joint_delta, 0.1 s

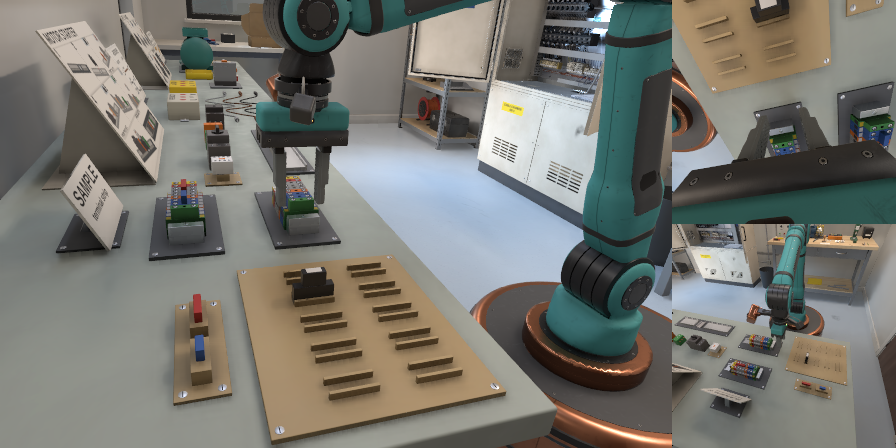R joints 4 10 96 0 74 96, 747 -51 83, 0 -1 -100, 99 -16 0, 42. Camera 973 490 312, -42 -80 -42, -90 44 5

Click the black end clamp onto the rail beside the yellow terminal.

R451514483504503548500
